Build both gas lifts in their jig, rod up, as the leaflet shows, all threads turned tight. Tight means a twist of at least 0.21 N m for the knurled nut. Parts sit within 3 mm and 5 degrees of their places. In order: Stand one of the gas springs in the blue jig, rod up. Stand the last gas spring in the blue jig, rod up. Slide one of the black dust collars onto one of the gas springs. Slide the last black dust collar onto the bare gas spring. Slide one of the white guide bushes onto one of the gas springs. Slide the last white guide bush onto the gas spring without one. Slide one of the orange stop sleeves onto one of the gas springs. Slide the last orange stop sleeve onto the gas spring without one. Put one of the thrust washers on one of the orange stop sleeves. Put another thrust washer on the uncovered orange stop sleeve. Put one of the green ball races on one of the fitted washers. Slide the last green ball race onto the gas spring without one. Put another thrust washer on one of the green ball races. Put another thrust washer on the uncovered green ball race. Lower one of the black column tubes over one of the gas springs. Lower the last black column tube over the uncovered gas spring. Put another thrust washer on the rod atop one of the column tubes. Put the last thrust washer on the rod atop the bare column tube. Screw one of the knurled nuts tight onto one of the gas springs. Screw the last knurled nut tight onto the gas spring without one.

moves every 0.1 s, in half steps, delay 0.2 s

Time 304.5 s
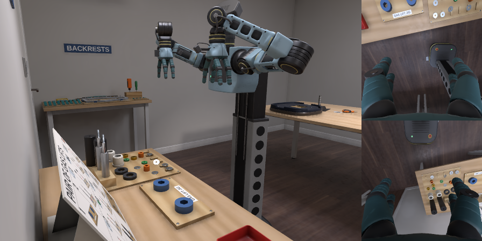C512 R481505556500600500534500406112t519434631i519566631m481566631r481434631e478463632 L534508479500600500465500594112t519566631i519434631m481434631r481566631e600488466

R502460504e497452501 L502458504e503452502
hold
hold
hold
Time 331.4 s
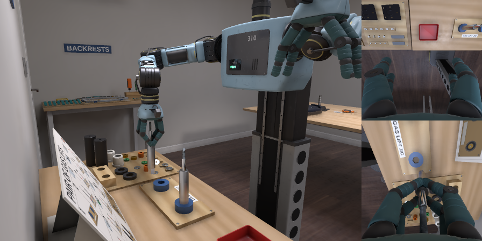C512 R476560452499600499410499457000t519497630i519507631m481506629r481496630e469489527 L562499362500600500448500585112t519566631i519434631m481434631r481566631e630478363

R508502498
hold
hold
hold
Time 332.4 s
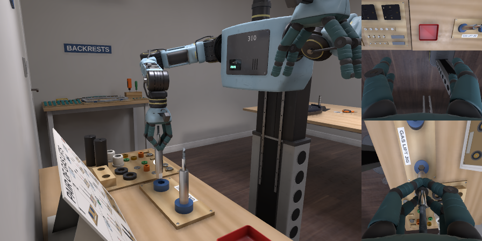C512 R482563448500600499410499457000t519497630i519507631m481506629r481496630e469491523 L562499362500600500448500585112t519566631i519434631m481434631r481566631e630478363

R501498503
hold
hold
R507498492500496500500
R512500484
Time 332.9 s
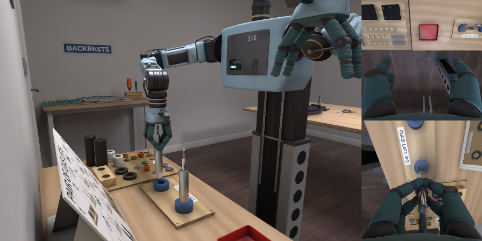C512 R481563449500600499410499457000t519497630i519507631m481506629r481496630e469490523 L562499362500600500448500585112t519566631i519434631m481434631r481566631e630478363

R515502479498494499500
R515504479498494499500
R510508487
R506514494
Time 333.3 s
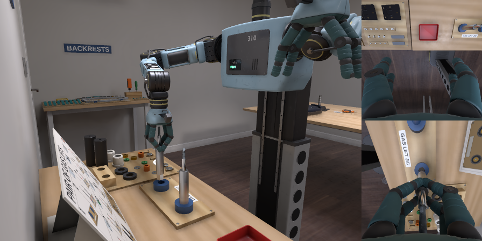C512 R483563446500600499411499455000t519497630i519507631m481506629r481496630e469491521 L562499362500600500448500585112t519566631i519434631m481434631r481566631e630478363

R502518501
R501518503
R502512504
R502506504
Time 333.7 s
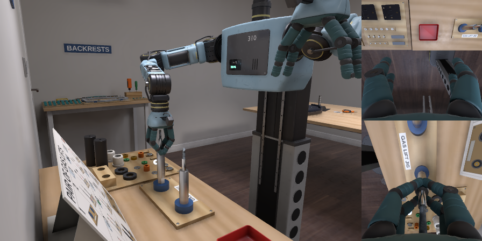C512 R484565444500600498411499454000t519497630i519507631m481506629r481496630e470492519 L562499362500600500448500585112t519566631i519434631m481434631r481566631e630478363

hold
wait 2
R501504503
R501510503
R501516503
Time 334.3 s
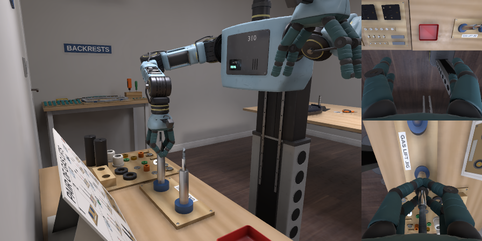C512 R484567445500600498411499454000t519497630i519507631m481506629r481496630e470493519 L562499362500600500448500585112t519566631i519434631m481434631r481566631e630478363

R501516503
R501512503
hold
hold
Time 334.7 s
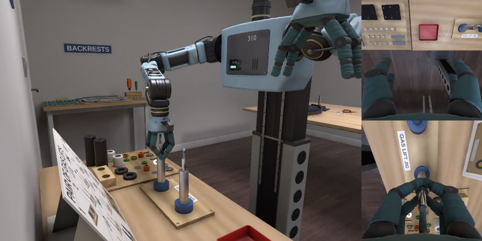C512 R484570445500600498411499454000t519497630i519507631m481506629r481496630e470494518 L562499362500600500448500585112t519566631i519434631m481434631r481566631e630478363

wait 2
R502500501t499518488i500470478m500473481r500527480
Rt499497498i500493494m500496496r500504495
Rt499474502i500523501m500524502r500475502
R501498503t499468502i500534501m500535502r500464502
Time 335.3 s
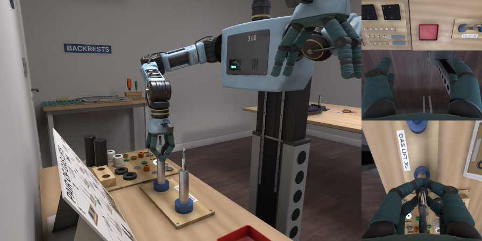C512 R484571445500600498411499454000t519497630i519507631m481506629r481495630e470495518 L562499362500600500448500585112t519566631i519434631m481434631r481566631e630478363

Rt500465500i500538500m500539501r500461501
Rt500481499i500528498m500528499r500478499
Rt500493499i500510499m500510499r500492499
Ri500500501m500500501
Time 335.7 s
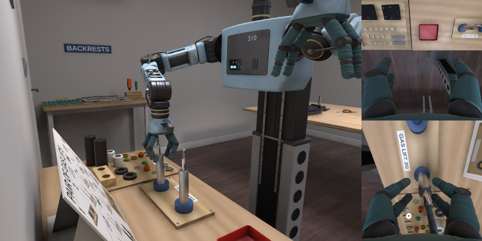C512 R484571444500600498411499454051t518466632i519533632m481534631r481466632e470495518 L562499362500600500448500585112t519566631i519434631m481434631r481566631e630478363

R501484503i500496501m500496501r500501501
R500458504r500501500
R489424510491500495500r500501500e490462533
R473394521480500491500
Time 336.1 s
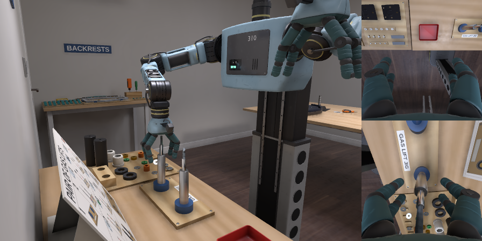C512 R484570444500600498411499454068t519459631i519543631m481543631r481458631e470495518 L562499362500600500448500585112t519566631i519434631m481434631r481566631e630478363

R455392534468500483500
R445412542461500479500
R438460547456500476500
R435516547454500475500
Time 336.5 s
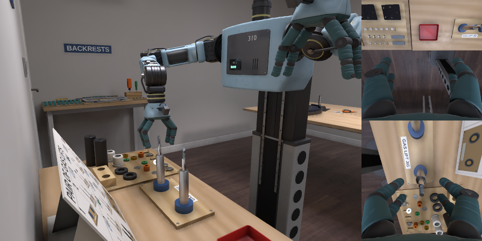C512 R480557446504599490411499454067t519459631i519541631m481541631r481459631e469489527 L562499362500600500448500585112t519566631i519434631m481434631r481566631e630478363

R432562548454500475500
R431592550454500475500
R431606550453502477500
R430612552453502477500
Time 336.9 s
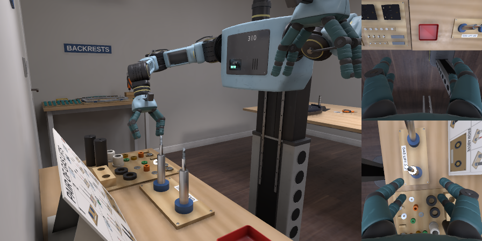C512 R471555453518593467411500454067t519459631i519541631m481541631r481459631e472490546 L562499363500600500448500585112t519566631i519434631m481434631r481566631e630478363

R432614553452504479500
R432616553452504479500
R439612548457504482500
R454600535465502484500
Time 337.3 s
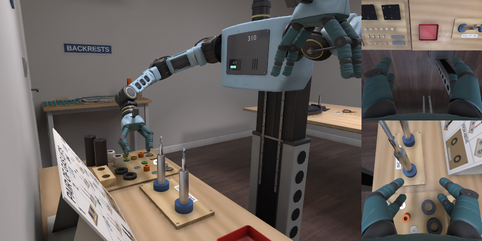C512 R462569459529580448411501453067t519459631i519541631m481541631r481459631e478500553 L562499363500600500448500585112t519566631i519434631m481434631r481566631e630478363

R472576523477502491500
R488546512487502495500
hold
hold
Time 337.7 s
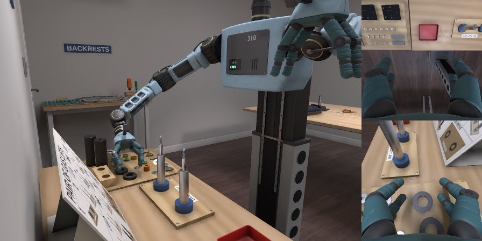C512 R452587466536562430411501455067t519459631i519541631m481541631r481459631e481512547 L562499363500600500448500585112t519566631i519434631m481434631r481566631e630478363

hold
hold
hold
hold
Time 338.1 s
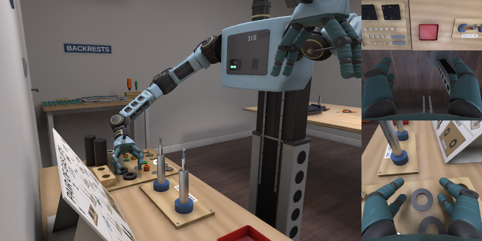C512 R451590466536560428411500455067t519459631i519541631m481541631r481459631e482515545 L562499363500600500448500585112t519566631i519434631m481434631r481566631e630478363

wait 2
R502506501
R502516501
R502522501e498506480
R502524501
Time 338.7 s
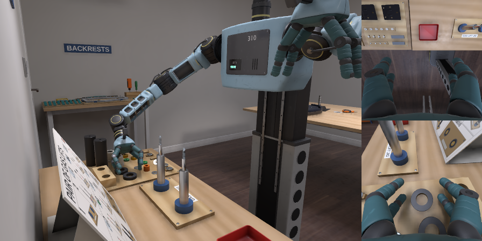C512 R451590466536560428411500455067t519459631i519541631m481541631r481459631e482515545 L562499363500600500448500585112t519566631i519434631m481434631r481566631e630478363

R502518501
R502514501
hold
hold
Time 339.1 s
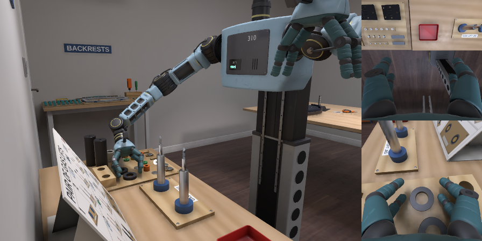C512 R451594466536560428411500455067t519459631i519541631m481541631r481459631e482516542 L562499363500600500448500585112t519566631i519434631m481434631r481566631e630478363

hold
hold
Rm500488500r500511500
hold
hold
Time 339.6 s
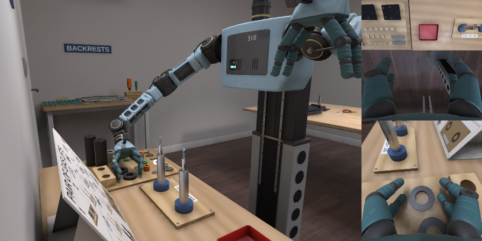C512 R451595466536560428411500455067t519459631i519541631m481541631r481459631e482516541 L562499363500600500448500585112t519566631i519434631m481434631r481566631e630478363

Rr500505500
Rm500493499r500508500
Rm500491498r500511499
Rm500488497r500513498
Rm500486497r500515497
Rm500484497r500517497
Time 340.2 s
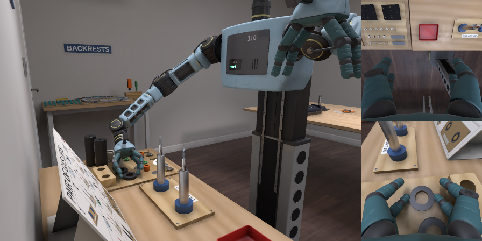C512 R451595466536560428411500455067t519459631i519541631m481533631r481468632e482516541 L562499363500600500448500585112t519566631i519434631m481434631r481566631e630478363

Rm500483497
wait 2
R506474497500502500500
R512446491500504500500
R525412478500510500500
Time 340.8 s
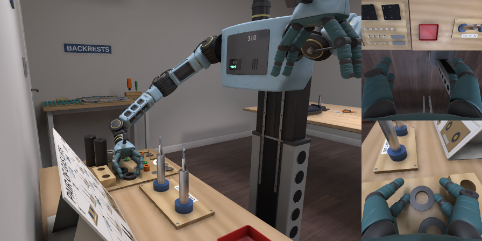C512 R451595466536560428411500455067t519459631i519541631m481532631r481468632e482516541 L562499363500600500448500585112t519566631i519434631m481434631r481566631e630478363

R541388466500516500500
R551376456500520500500
R556368452498522499500
R557368450498522499500e497432549
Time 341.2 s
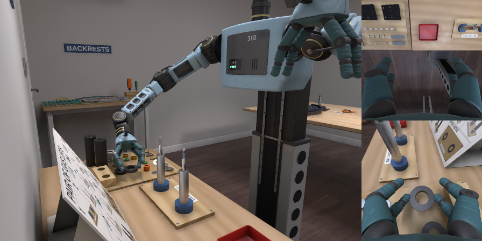C512 R454584463532561427409500459067t519459631i519541631m481532631r481468632e482510550 L562499363500600500448500585112t519566631i519434631m481434631r481566631e630478363

R557368450497522501500
R558370448498522499500
R561374448498522499500
R569388438498526499500
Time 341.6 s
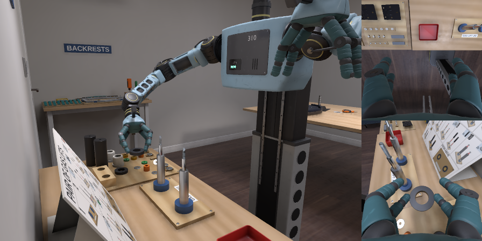C512 R462564455523561424404500471067t519459631i519541631m481532631r481468632e481499560 L562499363500600500448500585112t519566631i519434631m481434631r481566631e630478363

R579408428498530499500
R593440418498534499500
R599466410497538498500
R605484404497542498500
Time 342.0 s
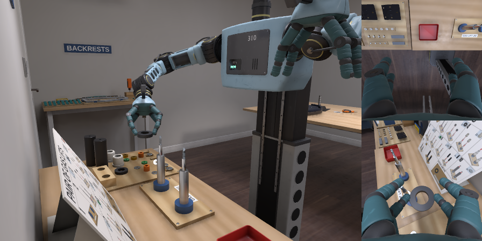C512 R472546446512562422401499485067t519459631i519541631m481532631r481468632e480492561 L562499363500600500448500585112t519566631i519434631m481434631r481566631e630478363

R604490399496546500500e486596382
R603492396495550501500e498608357
R599496398495550501500e516608340
R582502409496542500500e528592354
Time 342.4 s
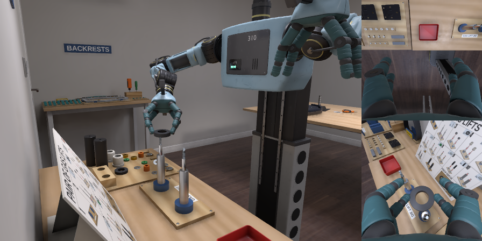C512 R486543433499562422400500502066t519459631i519541631m481532631r481468632e476500549 L562499363500600500448500585112t519566631i519434631m481434631r481566631e630478363

R558512425496532500500e532568382
R533514452e525542426
hold
hold
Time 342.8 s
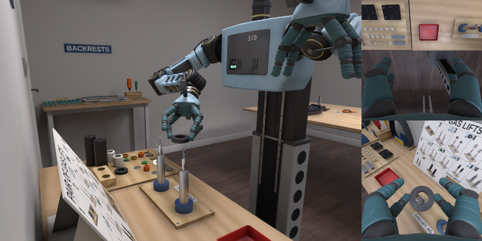C512 R501542415478560423404500527066t519459631i519541631m481532631r481468632e479515526 L562499362500600500448500585112t519566631i519434631m481434631r481566631e630478363

hold
hold
hold
R499506497
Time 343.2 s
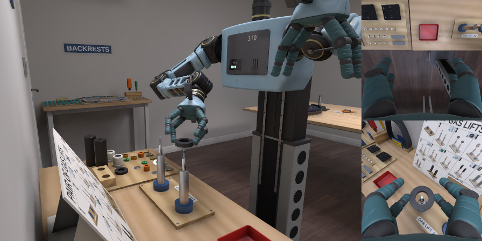C512 R503544412475560424405500531066t519459631i519541631m481532631r481468632e480517521 L562499363500600500448500585112t519566631i519434631m481434631r481566631e630478363

R497516494
R498542496
R498566499
R501582503e518524508
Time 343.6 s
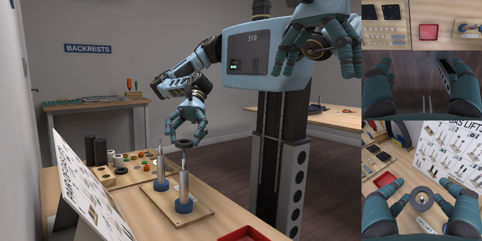C512 R503545411475560424405500531066t519459631i519541631m481532631r481468632e481518521 L562499362500600500448500585112t519566631i519434631m481434631r481566631e630478363

R501584503
R501568503
R501550503
R501536503
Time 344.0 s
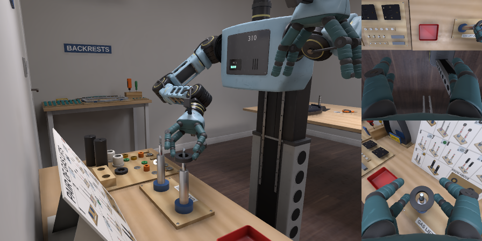C512 R502555411475560424405500531066t519459631i519541631m481532631r481468632e483521522 L562499362500600500448500585112t519566631i519434631m481434631r481566631e630478363

R502534504
R501548503e524526507
R501568503e534536509
R501586503e543542509
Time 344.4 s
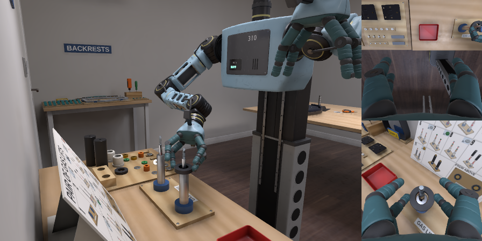C512 R502564411475560424405500531066t519459631i519541631m481532631r481468632e486524523 L562499362500600500448500585112t519566631i519434631m481434631r481566631e630478363

R501596503e552546510
R501590505e550540506
R502578504
R501560505
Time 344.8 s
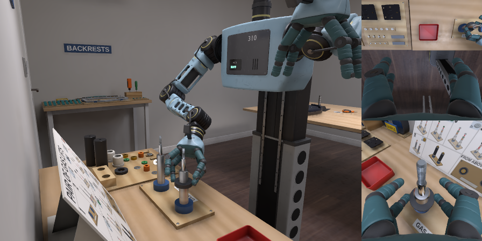C512 R502576411475560424405500531066t519459631i519541631m481532631r481468632e492530524 L562499362500600500448500585112t519566631i519434631m481434631r481566631e630478363

R501544503e525518501
R501524503e518514501
hold
R501504503
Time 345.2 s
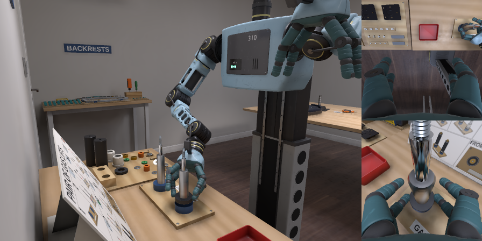C512 R502586411475560424405500531066t519459631i519541631m481532631r481468632e498535525 L562499362500600500448500585112t519566631i519434631m481434631r481566631e630478363

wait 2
Rm500498500r500501500
Rm500499500
Rt500499500i500501500m500501500r500499500
Rt500496500i500504500m500503500r500498500
Rm500504500r500496500
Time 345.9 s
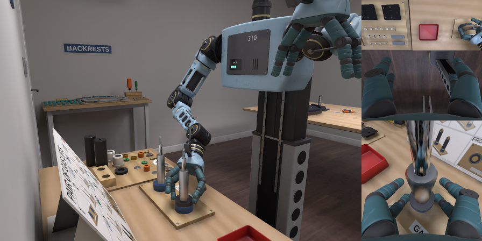C512 R503588411475560424405500531066t519459631i519541631m481533631r481467632e499536525 L562499362500600500448500585112t519566631i519434631m481434631r481566631e630478363

Rt500499500i500501500
Ri500499500m500508500r500492500
Rr500492500
R501496505
